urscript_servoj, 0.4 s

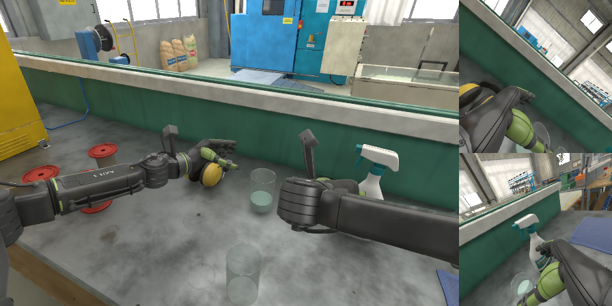R joints 95 2 -101 87 -144 96 -9, 602 47 192, 72 33 -61, 41 -91 0, 96, tips 16 -12 123, 22 106 124, 4 106 125, -13 107 122, -28 104 102. L joints 66 67 -77 90 -11 0 174, 635 298 194, 49 -85 -21, -87 -50 0, 96, tips 15 12 123, 21 -104 125, 4 -106 126, -13 -107 122, -28 -104 102. Torso joints 420. Camera 104 43 562, 76 38 -52, 45 -89 0
servoj([1.6525, 0.0406, -1.7573, 1.5232, -2.5087, 1.6799, -0.1548]) # right
rq_move(0) # right
set_thumb([0.016, -0.012, 0.123]) # right
set_index([0.022, 0.106, 0.124]) # right
set_middle([0.004, 0.106, 0.125]) # right
set_ring([-0.013, 0.107, 0.122]) # right
set_little([-0.028, 0.104, 0.102]) # right
servoj([1.1444, 1.1679, -1.3408, 1.5660, -0.1873, -0.0003, 3.0300]) # left
rq_move(0) # left
set_thumb([0.015, 0.012, 0.123]) # left
set_index([0.021, -0.104, 0.125]) # left
set_middle([0.004, -0.106, 0.126]) # left
set_ring([-0.013, -0.107, 0.122]) # left
set_little([-0.028, -0.104, 0.102]) # left
set_torso([0.420])

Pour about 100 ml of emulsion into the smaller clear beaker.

halt
